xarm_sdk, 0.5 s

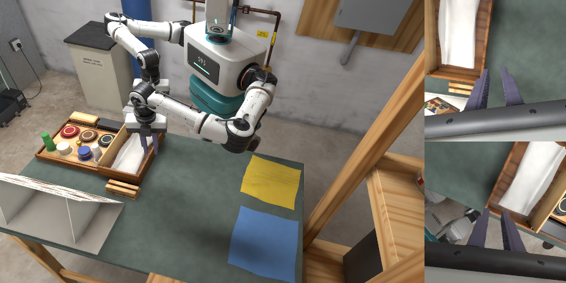R 361 -26 144, 1 2 -100, 81 -58 -1, 25. L 470 126 144, -2 -3 -100, -82 58 0, 25. Base. Camera 747 742 898, -47 -50 -73, -77 63 7
right.set_servo_cartesian([361.0, -26.4, 143.6, -179.5, -1.2, 54.5])
right.set_gripper_position(163)
left.set_servo_cartesian([470.0, 126.3, 143.7, -179.8, -2.3, -125.3])
left.set_gripper_position(163)
base.move(0.0, 0.0, 0.0)

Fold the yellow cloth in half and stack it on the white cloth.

right.set_servo_cartesian([360.4, -25.5, 143.4, -179.6, -1.2, 54.5])
left.set_servo_cartesian([469.4, 127.6, 143.6, -179.8, -2.3, -125.3])
base.move(0.0, 0.0, 8.6)
